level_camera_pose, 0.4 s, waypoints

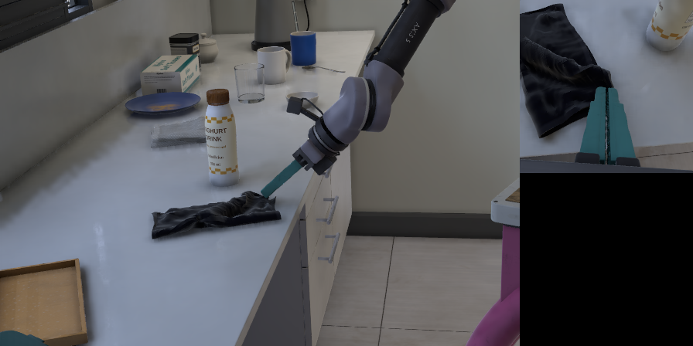R -17 546 1479, -70 67 24, 34 3 94, 2. Camera 1394, -2 33 94, 100 6 0
R496637620430567524534503594002

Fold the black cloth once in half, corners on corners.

R497634620430567524534502594000
